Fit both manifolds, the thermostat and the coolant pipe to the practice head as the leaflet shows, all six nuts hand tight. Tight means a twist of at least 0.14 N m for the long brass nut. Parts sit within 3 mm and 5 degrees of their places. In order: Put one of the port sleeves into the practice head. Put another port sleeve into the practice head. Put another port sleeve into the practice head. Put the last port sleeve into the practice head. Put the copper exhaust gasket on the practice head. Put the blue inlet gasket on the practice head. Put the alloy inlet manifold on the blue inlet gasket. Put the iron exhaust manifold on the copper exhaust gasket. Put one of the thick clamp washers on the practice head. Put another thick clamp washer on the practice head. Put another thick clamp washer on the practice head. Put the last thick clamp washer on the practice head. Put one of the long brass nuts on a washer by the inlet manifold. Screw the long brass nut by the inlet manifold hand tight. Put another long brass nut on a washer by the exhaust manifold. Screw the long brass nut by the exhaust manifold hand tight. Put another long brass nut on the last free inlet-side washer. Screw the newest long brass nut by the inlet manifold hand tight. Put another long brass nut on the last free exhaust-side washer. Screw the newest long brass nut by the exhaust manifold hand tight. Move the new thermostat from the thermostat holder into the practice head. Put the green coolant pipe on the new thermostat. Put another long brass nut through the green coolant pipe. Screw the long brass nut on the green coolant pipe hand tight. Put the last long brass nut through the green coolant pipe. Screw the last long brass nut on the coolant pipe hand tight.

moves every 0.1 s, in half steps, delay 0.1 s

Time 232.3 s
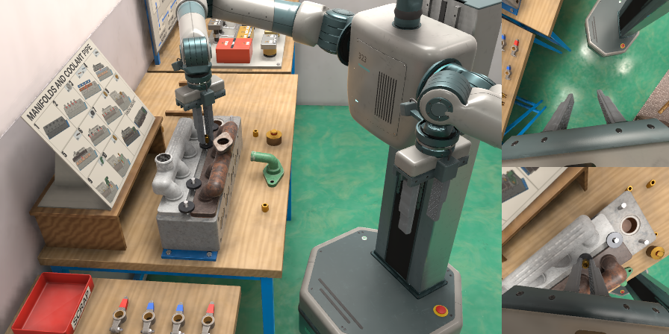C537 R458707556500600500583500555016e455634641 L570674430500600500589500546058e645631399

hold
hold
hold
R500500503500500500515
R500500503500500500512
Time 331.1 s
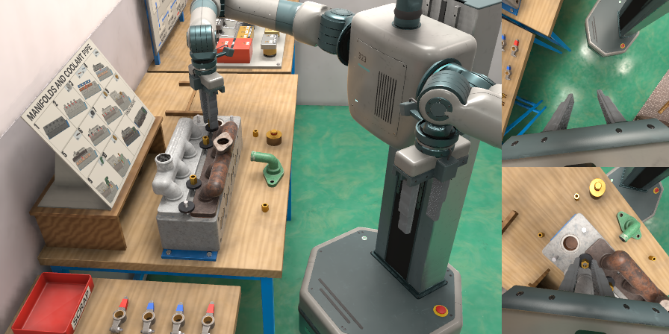C537 R460708578500600500560500420028e465643663 L569674430500600500589500546058e645631399

R501498501500380500472
R501498501500424500500
hold
hold
R501500501501522501500
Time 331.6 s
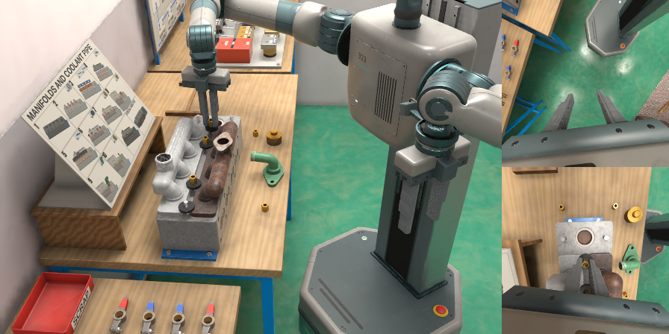C537 R460707578500600500596500472017e465644663 L569674430500600500589500546058e645631399

R501500501501570501500e499490499
R501500501500614500500
R501500501500638500500
R501500501500648500500
R503500500500650500500e498496496
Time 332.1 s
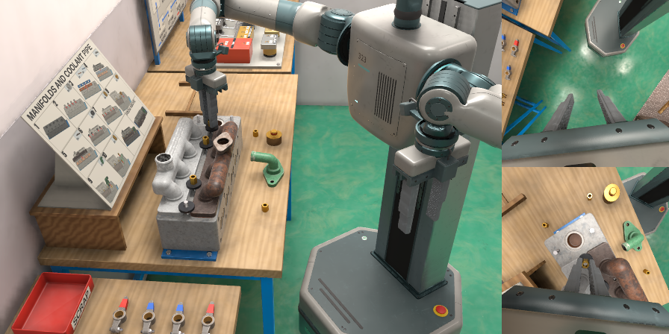C537 R460707578500600500562500421017e465643663 L569674430500600500589500546058e645631399

R503500500500652500500
R503500500501652501500
R504500498501652501500e497496497
R504500498500652500500
R504500498500652500500
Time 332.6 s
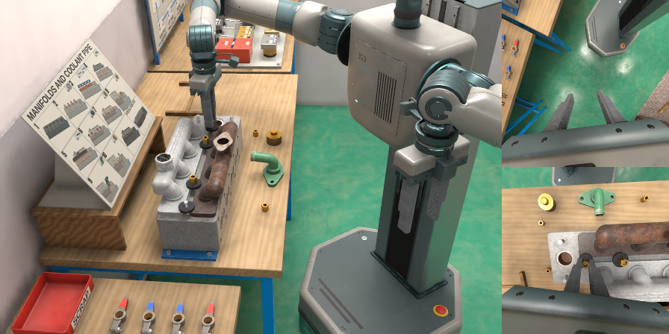C537 R460708579500600500460500408017e465642663 L569674430500600500589500546058e645631399

R503500497499652501500e500494500
R503500497499650501500
R503500497499650501500
R501500496499652501500e498494496
R501500496499652501500
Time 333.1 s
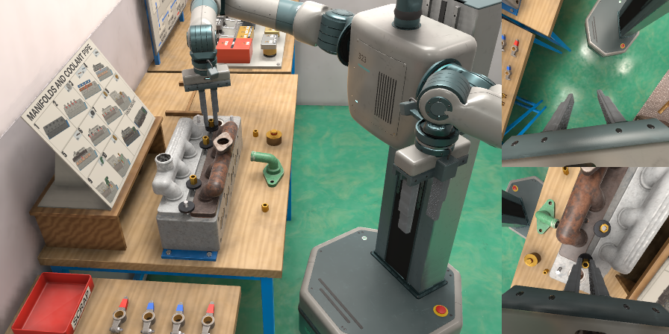C537 R460708579500600500400500492017e466641663 L569674430500600500589500546058e645631399

R501500496499652501500
R500500494499652501500e498494496
R498500496499652501500
R498500496500652503500
R498500496500652503500
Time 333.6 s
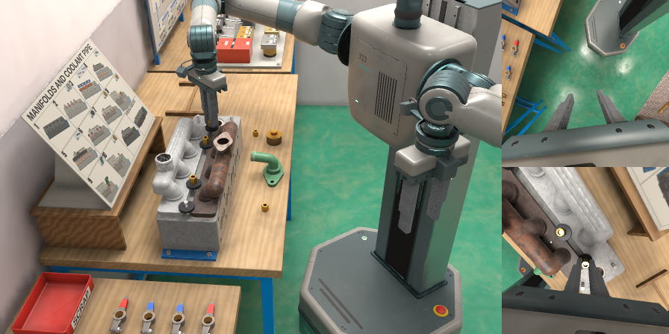C537 R461708579501600500446500584017e466640663 L570674430500600500589500546058e645631399

R497500497500652503500e499492499
R497500497500652503500
R497500497500652503500
R497500500500652503500
R497500500501652501500e499492499
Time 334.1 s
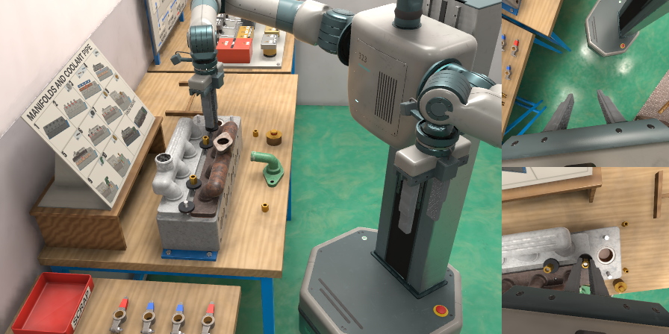C537 R461708578501600500549500587017e466640663 L570674430500600500589500546058e645631399

R497500500501626501500
R497498500501580501500
hold
R499498501
hold
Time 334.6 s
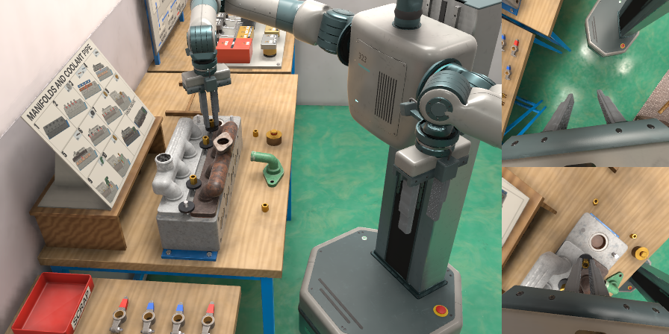C537 R461708578500600500592500538017e466639663 L570674430500600500589500546058e645631399

hold
R499498501500500500514
R499498501500500500511
hold
hold
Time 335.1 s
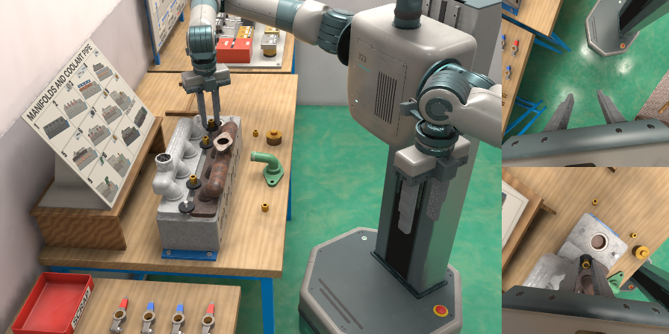C537 R460708578501600500593500537028e466639663 L569674430500600500589500546058e645631399

R501500501501492501500
R501500501500452500500
R501500501500408500500
R501498501500374500500e499502499
R501498501500360500500
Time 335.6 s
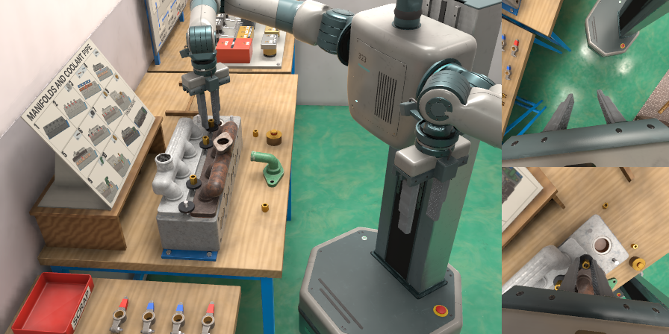C537 R460708578500600500577500563028e466639663 L569674430500600500589500546058e645631399

R501498501500354500500
R501498501500352500500
R501498501500352500500e499504499
R501500501499352499500
R501498501499354499500
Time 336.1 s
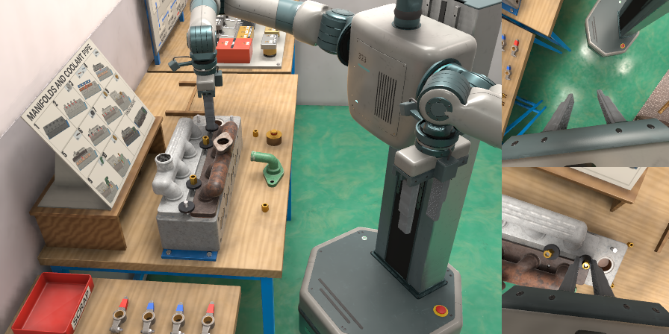C537 R460708578500600501485500599028e465640663 L569674430500600500589500546058e645631399

R501498501499354499500e500502500
R501498501500352500500
R501498501500352500500
R501500501500352500500e499502499
R501500501500352500500
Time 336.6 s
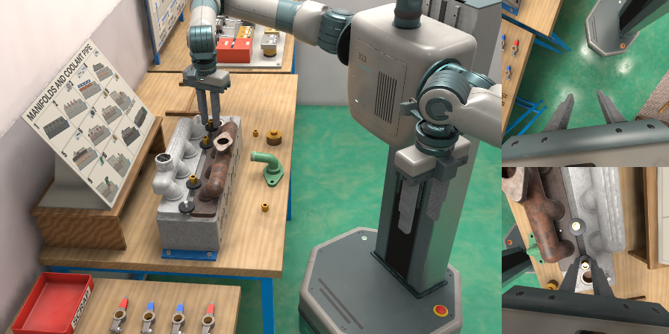C537 R460708578500600500407500536028e465641663 L569674430500600500589500546058e645631399

R501500501500352500500
R501498501500352500500
R501498501499354499500e500502497
R501498501500354500500
R501498501500352500500
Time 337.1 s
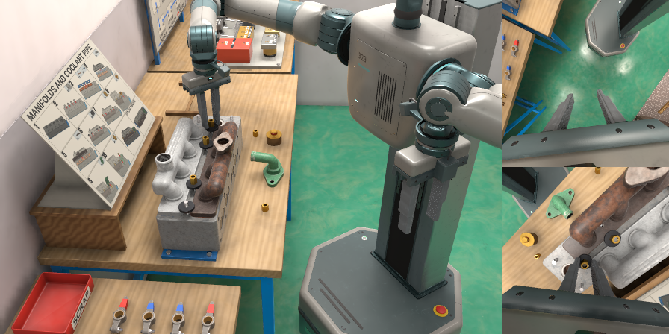C537 R460708578500600500422500437028e465642663 L569674430500600500589500546058e645631399

R503498500500352500500e499502499
R501498501501352499500
R501500501501352499500
R501500501500352500500e498502496
R501500501500352500500
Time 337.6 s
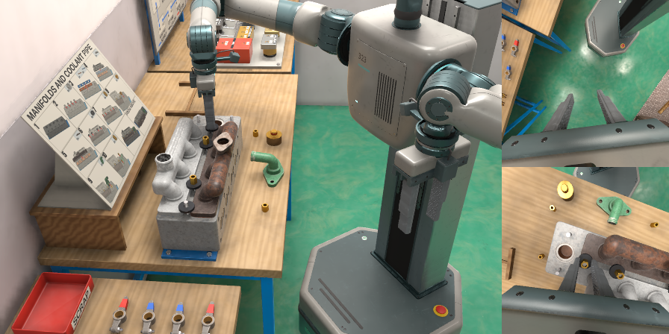C537 R460708578500600500516500401028e465643663 L569674430500600500589500546058e645631399

R501498501500354500500
R501498501500360500472
R501498501500400500500
R501498501500444500500
hold
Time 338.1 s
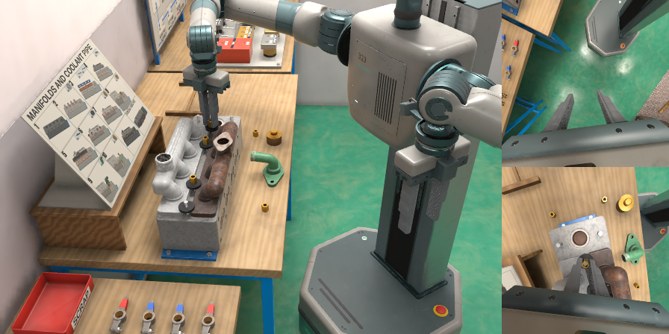C537 R460708578500600500588500453017e465644663 L569674430500600500589500546058e645631399

R501498501500502500500
R501498501500546500500e500490500
R501498501500594500500
R501498501500628500500
R501498501500644500500
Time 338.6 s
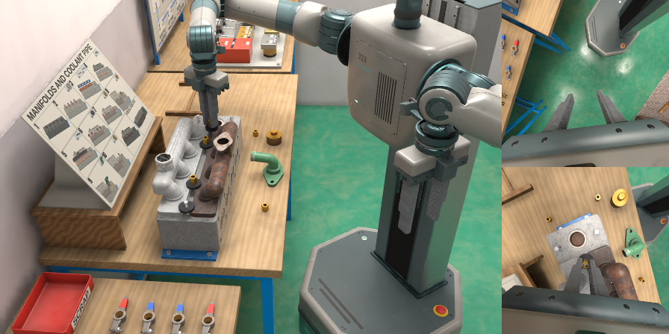C537 R460708578500600500573500432017e465643663 L569674430500600500589500546058e645631399

R503498500500648500500e498494496
R503498500500650500500
R503498500500652500500
R504498498500652500500
R504498498501652501500e497496497
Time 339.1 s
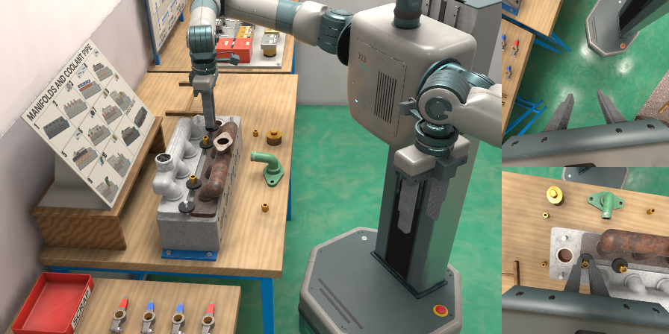C537 R460708579500600500476500403017e465642663 L569674430500600500589500546058e645631399

R504498498501650501500
R503498497500650500500e498490496
R503498497500650500500
R503498497499652501500
R501498496499652501500
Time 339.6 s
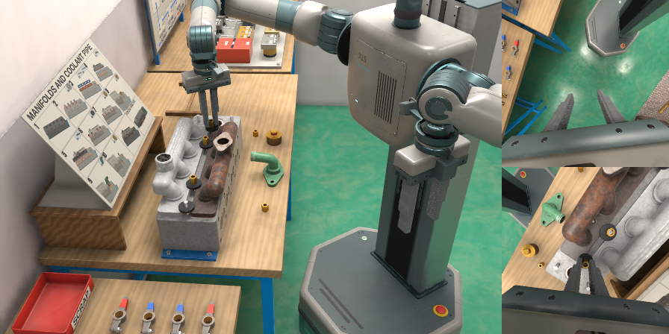C537 R460708579500600500403500474017e466642663 L569674430500600500589500546058e645631399

R501498496499652501500e498496496
R501498496499652501500
R500498494499652501500e498490493
R498498496500650503500
R498498496500650503500
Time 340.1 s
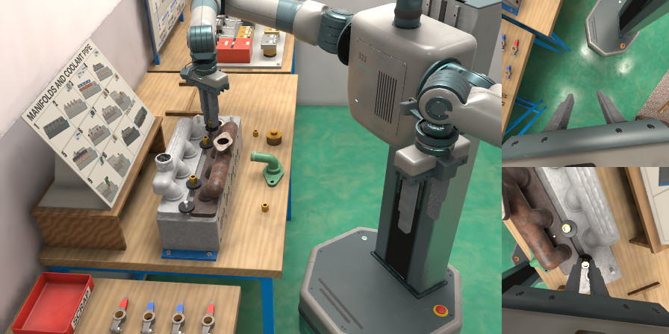C537 R461708579501600500432500573017e466641663 L569674430500600500589500546058e645631399

R498498496500650503500e497496494
R497498497500652503500
R500498497499652501500e500492497
R501498499499652501500
R503498497499646501500
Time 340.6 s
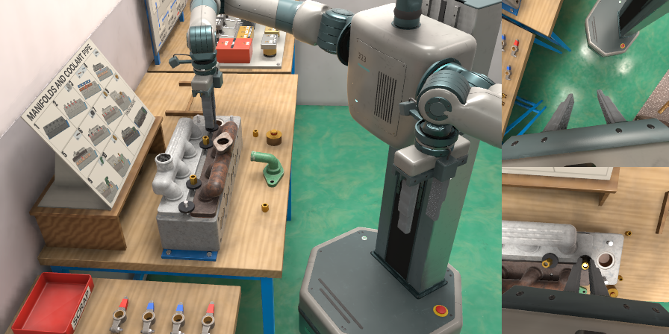C537 R460708579500600500531500595017e466640663 L569674430500600500589500546058e645631399

R501498499500606500500
R500498497500560500500
hold
hold
hold
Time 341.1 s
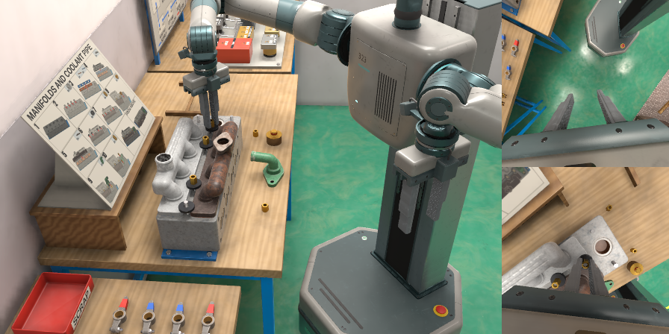C537 R461708578500600500577500563017e466640663 L569674430500600500589500546058e645631399

hold
R500498500500500500514
R500498500500500500511
hold
hold
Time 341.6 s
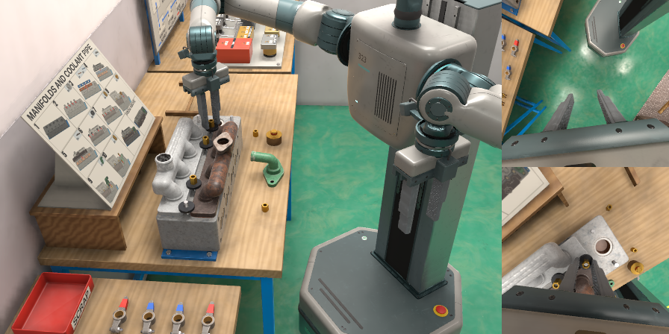C537 R460708578500600500578500563028e466640663 L569674430500600500589500546058e645631399

R501482501499498501500
R500450503499494501500e504476501
R496430516500476500500
R489428536500450500500
R483452555500426500500
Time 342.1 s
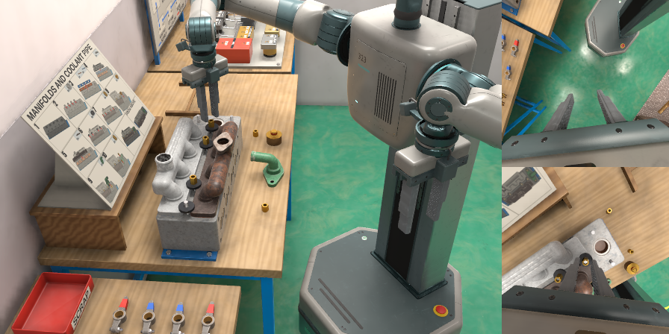C537 R460701579500600500573500569028e466637664 L569674430500600500589500546058e645631399

R478482566500412500500
R476508568500408500500
R476522568500406500500
R476526568500406500512e539520546
R476528568501404501500
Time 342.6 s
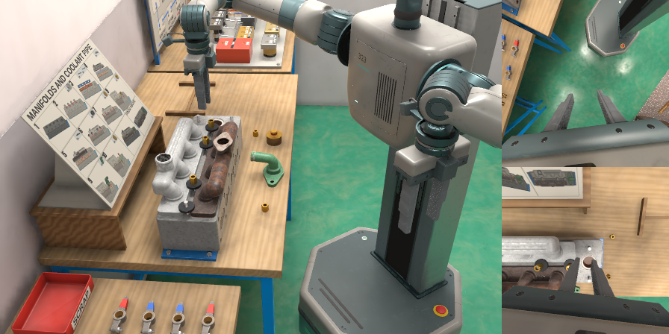C537 R455699592500600499520501598028e473640674 L569674430500600500589500546058e645631399

R476528568501404501500
R478530566500404500500
R478530566500404500500
R478528566500404500500
R478530566501404501500
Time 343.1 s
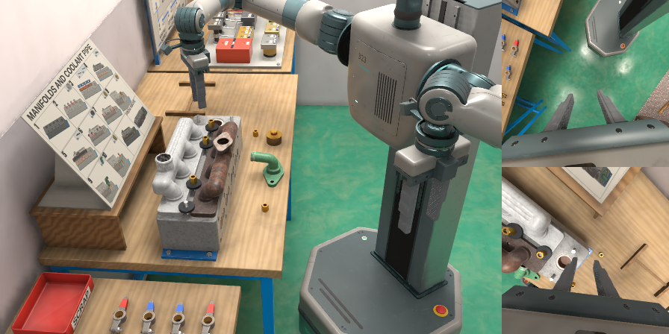C537 R450705606501600500453501588040e482645683 L569674430500600500589500546058e645631399

R476532565501406501500
R480540558500406500500
R482550549500406500500
R489566539500410500500
R494586524499418501500
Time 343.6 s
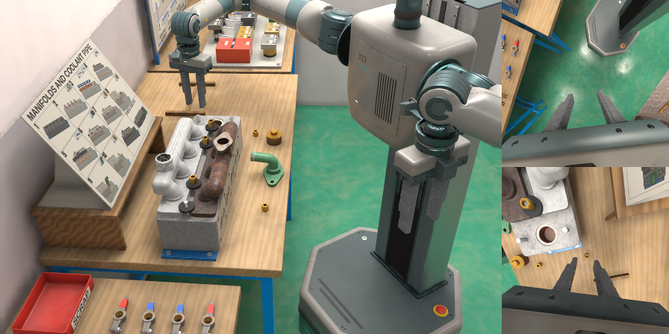C537 R445714618501600500408501540040e489648689 L569674430500600500589500546058e645631399

R498592514500436500500
R500584506
R500560503501482501500
R501534501
R503514500499498501500
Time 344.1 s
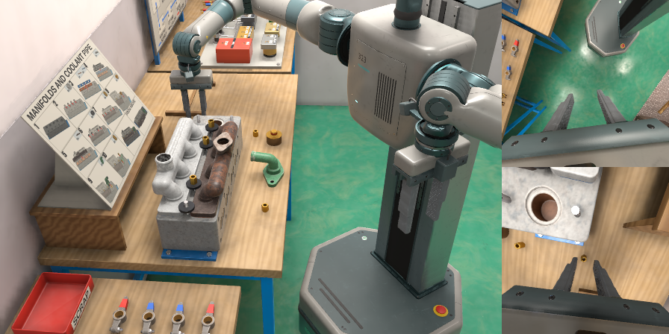C537 R444730620501600501400501506040e490651690 L569674430500600500589500546058e645631399

hold
hold
hold
R506526503500488500500
R510552504500476500500
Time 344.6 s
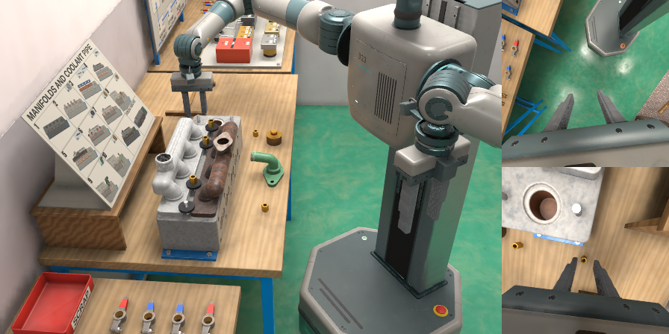C537 R444731620500600500400500506040e490652690 L569674430500600500589500546058e645631399

R510562504500478500500e493504496
R507552501e491502495
R504532501e493500496
Re497500497
hold
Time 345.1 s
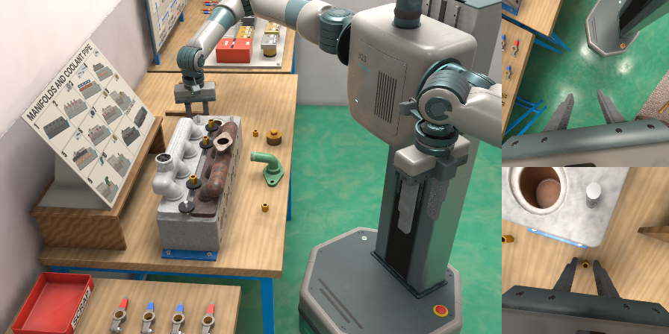C537 R446742620500600500400500495040e489652690 L569674430500600500589500546058e645631399

hold
hold
R501498501500500500460
hold
hold
hold
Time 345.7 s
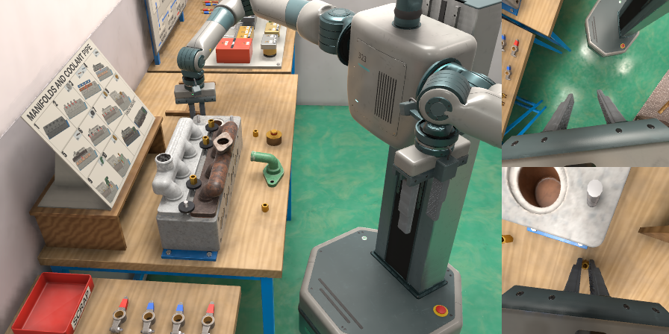C537 R446742620500600500400500495016e489652690 L569674430500600500589500546058e645631399

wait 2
R501464499500498500500
R501426499501492501500
R501380493501480501500
R504352484500464500500
R504338469500444500500
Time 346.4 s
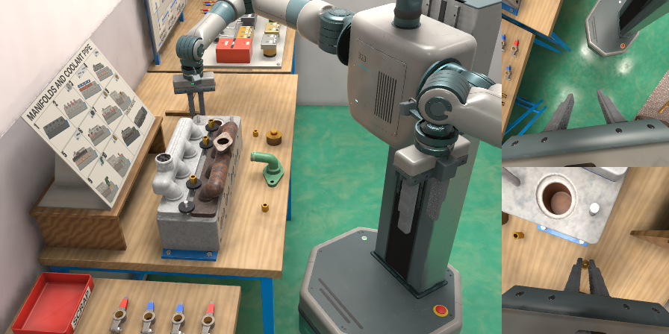C537 R445729620499600500401499489016e491651691 L569674430500600500589500546058e645631399

R505336450501426499500
R505344426501414499500e440458448
R506356405501408499500e422446426
R506376381501406499500e411438408
R508398361501406499500e403436387
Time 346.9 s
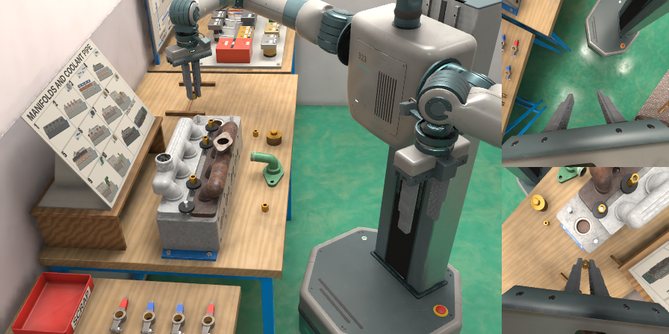C537 R446698606499600500421499439016e483644684 L569674430500600500589500546058e645631399

R509424345501406499500e402440373
R510444335500408500500e406450360
R509466330500408500500e414456354
R509480327499408499500
R508490326497408500500
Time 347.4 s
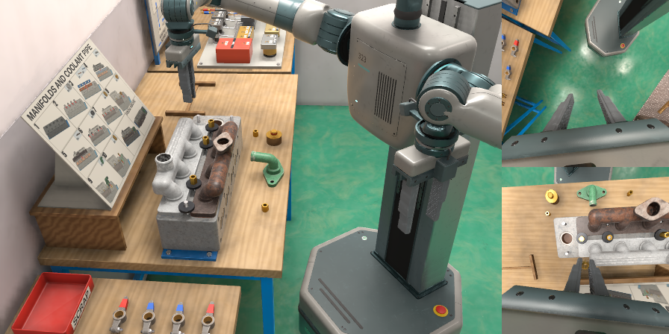C537 R447685574500600501476501403016e464633659 L569674430500600500589500546058e645631399

R508494326497408500500
R508496326497408500500e451488331
R508496326499406501500e462490328
R509496324499406501500e474492327
R508498326499408501500e485498327
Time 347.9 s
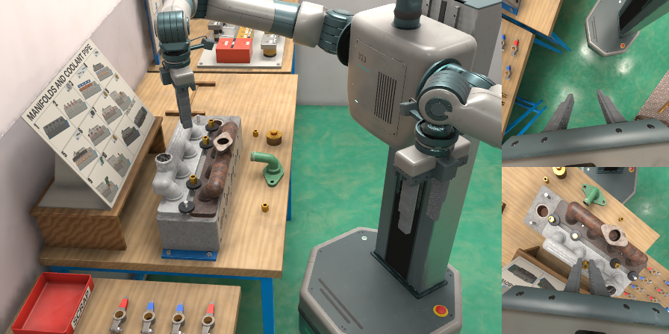C537 R448684538500600501541501409016e452629625 L569674430500600500589500546058e645631399

R508498326497410500500e496500326
R506498327497412500500
R506508330499424501500
R507526341499440501500
R505564385497462503500
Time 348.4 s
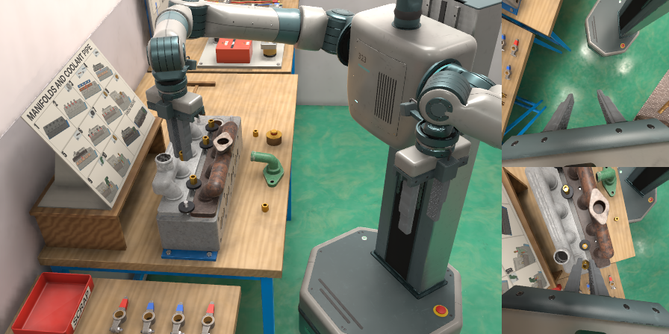C537 R450684501501600501586500449016e451628588 L570674430500600500589500546058e645631399

R501598433497480503500
R497602473
R497584494
R499550501
hold
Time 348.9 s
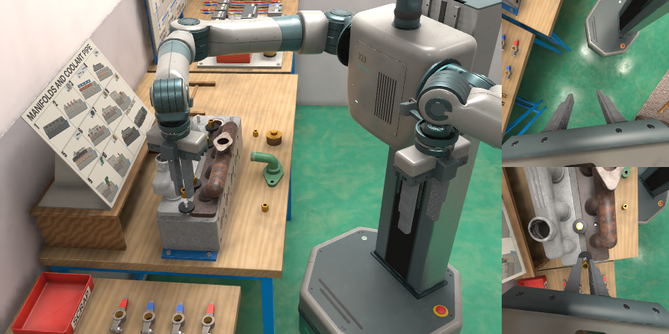C537 R450701489500600501592500461016e453638574 L569674430500600500589500546058e645631399

hold
hold
hold
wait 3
R500498506
hold
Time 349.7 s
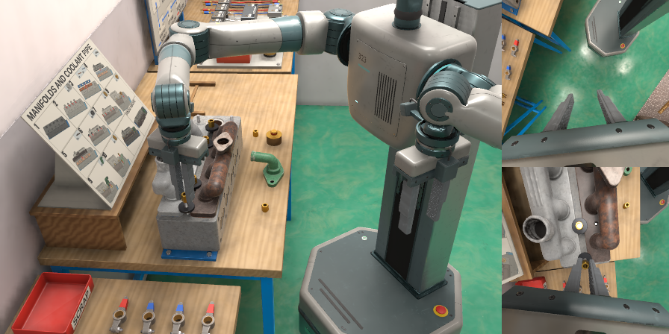C537 R450703489500600500592501460016e453640574 L570674430500600500589500546058e645631399

hold
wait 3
R500500503
R500502503
R500506503
R500508503
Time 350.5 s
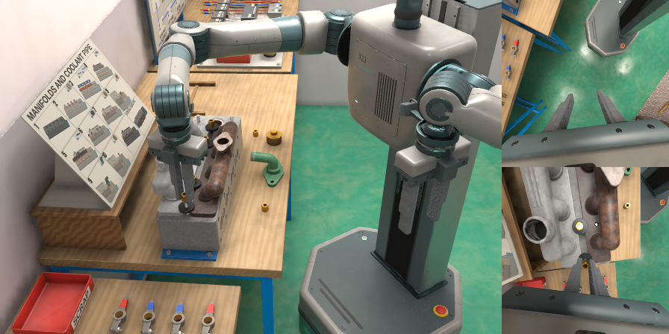C537 R450704490500600500592501460016e453640574 L570674430500600500589500546058e645631399

R500510503
R501510501
R501510501
hold
R502504504
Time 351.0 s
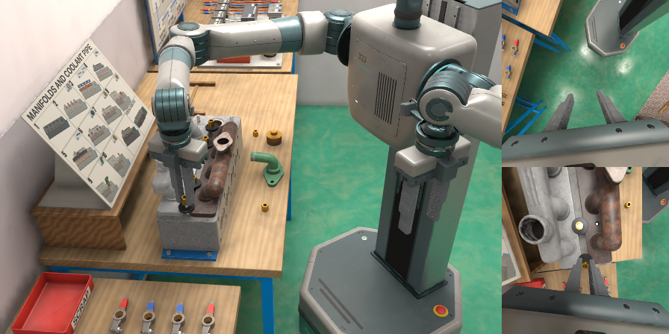C537 R450706489500600501592501460016e453641574 L570674430500600500589500546058e645631399

hold
hold
R500498503500546500500
R500500503499592499500
R500500503499628501500e501494499
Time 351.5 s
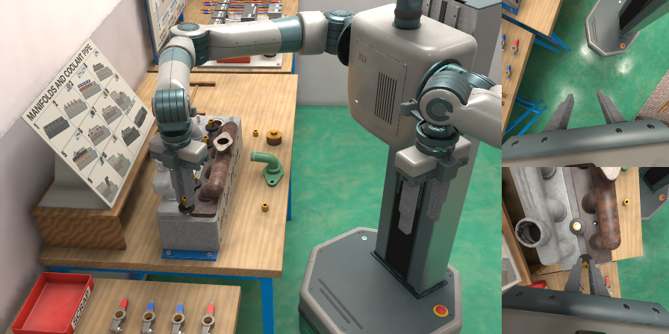C537 R450706490500600501586500449016e453642575 L570674430500600500589500546058e645631399

R500500503499642501500
R500500503499646501500
R500500503499646501500
R499500504499646501500
R499500504499648501500e501488499
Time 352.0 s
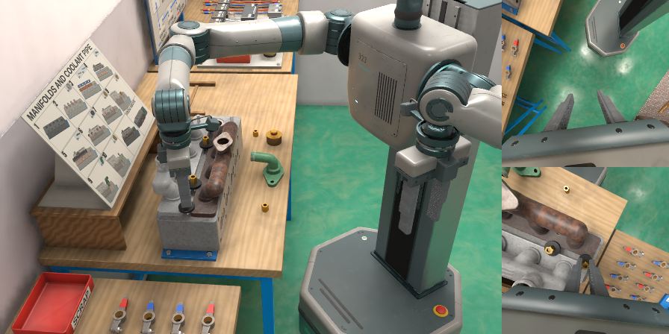C537 R450706489500600500504500400016e453640575 L570674430500600500589500546058e645631399

R499500504500648500500
R499500504500648500500
R499500504501648501500
R499500504501648501500
R500500506501648501500
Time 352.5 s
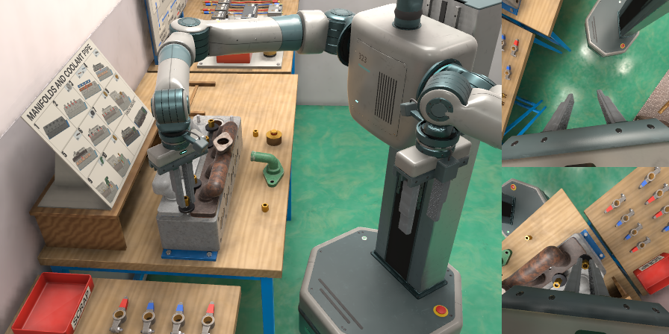C537 R450706489500600500415500447016e453638575 L570674430500600500589500546058e645631399

R500500506501648501500
R500500506501646501500
R500500506501646501500e504486496
R500500506501646501500
R502500507501648501500
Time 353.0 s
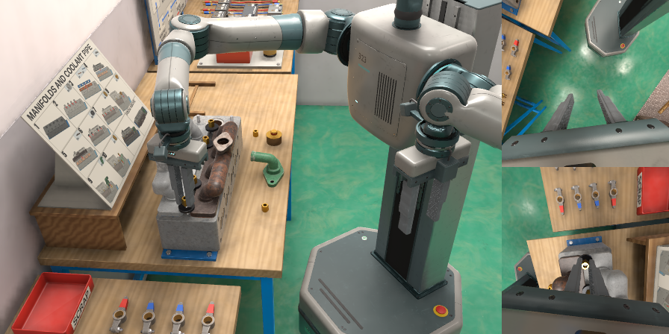C537 R450707489500600500412500547016e453636575 L570674430500600500589500546058e645631399

R503500506501648501500
R503500506501648501500
R503500506501648501500
R502500504500646500500
R503500503500646500500e505482491
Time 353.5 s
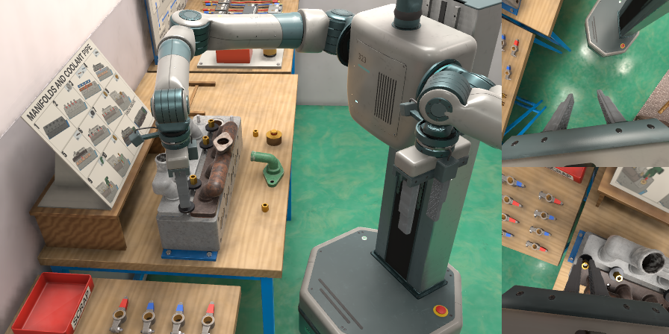C537 R450707489500600500497500600016e454633575 L569674430500600500589500546058e645631399

R503500503500646500500
R503500503500648500500
R501500501500640500500
R501500501500602500500
hold
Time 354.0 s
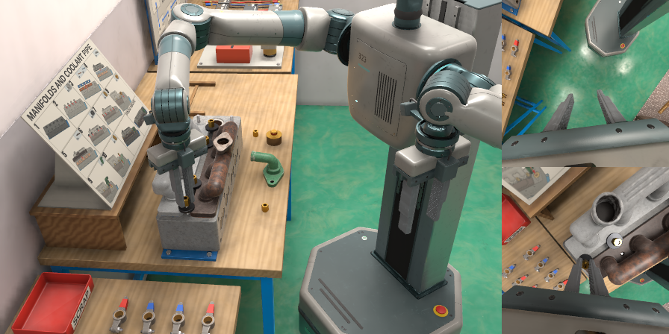C537 R450707489500600500584500555016e454629574 L570674430500600500589500546058e645631399

hold
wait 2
R501498501500500500500
hold
hold
R501498501500498500515
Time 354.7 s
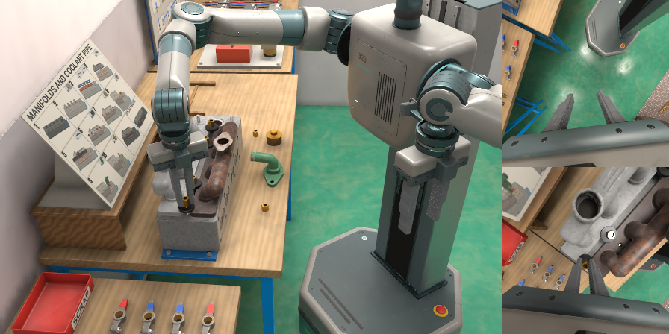C537 R450707490500600500591500541016e455628574 L570674430500600500589500546058e645631399

R501498501500498500512
hold
hold
R500498503500474500500
R500498503500430500500
